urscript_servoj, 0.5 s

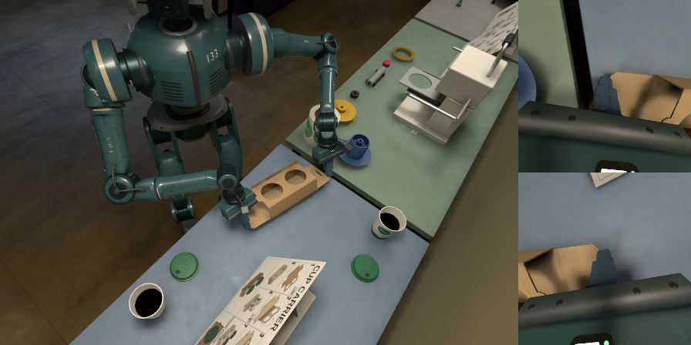R joints 46 12 -76 97 -155 82 60, 450 41 815, 43 14 -89, 29 -96 -1, 0. L joints -30 71 2 120 -137 53 43, 371 408 817, 45 3 -89, 12 -99 3, 0. Torso joints 415. Base. Camera 824 -141 1769, -48 27 -83, 40 92 6
servoj([0.8031, 0.2131, -1.3202, 1.6848, -2.7086, 1.4335, 1.0471]) # right
rq_move(255) # right
servoj([-0.5243, 1.2316, 0.0418, 2.0864, -2.3948, 0.9192, 0.7509]) # left
rq_move(255) # left
set_torso([0.415])
set_base([0.000, 0.000, 0.0000])

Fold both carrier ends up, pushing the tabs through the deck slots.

servoj([0.9166, 0.1110, -1.4814, 1.7289, -2.8086, 1.4485, 1.3242]) # right
servoj([-0.4642, 1.0922, 0.0139, 2.2788, -2.6521, 1.0422, 0.9333]) # left
rq_move(254) # left
set_base([0.000, 0.000, -0.0001])
